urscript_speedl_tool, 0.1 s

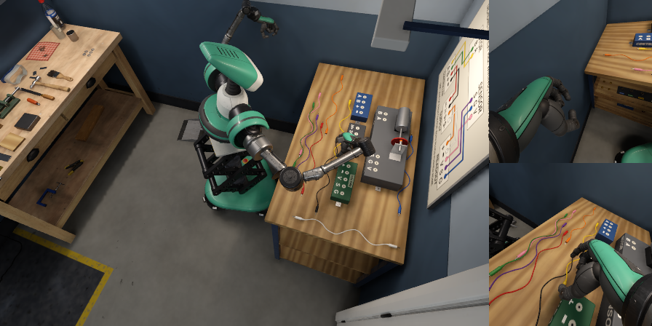R 311 1225 759, -36 93 4, 15 2 99, 45, tips 15 6 121, 15 89 125, 6 43 75, -10 40 67, -21 39 60. L 26 1130 1485, 12 94 -32, -91 -3 -41, 11, tips 17 -28 107, 18 -65 108, 6 -43 74, -10 -40 66, -21 -39 60. Base. Camera 1347, -10 86 50, 99 11 0

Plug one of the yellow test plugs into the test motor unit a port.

speedl(in_tool([-0.025, 0.015, 0.016, 0.26, -0.01, -0.69]), a=5) # right
rq_move(147) # right
set_thumb([0.000, 0.014, -0.023]) # right
set_index([0.000, -0.023, -0.041]) # right
set_middle([0.000, 0.000, 0.000]) # right
set_ring([0.000, 0.000, 0.000]) # right
set_little([0.000, 0.000, 0.000]) # right
speedl(in_tool([0.000, 0.000, 0.000, 0.00, 0.00, 0.00]), a=5) # left
rq_move(249) # left
set_thumb([0.004, -0.062, -0.030]) # left
set_index([0.014, 0.068, -0.036]) # left
set_middle([0.000, 0.001, -0.015]) # left
set_ring([0.000, 0.000, -0.024]) # left
set_little([-0.005, 0.000, -0.020]) # left
set_base([0.000, 0.000, 0.00])
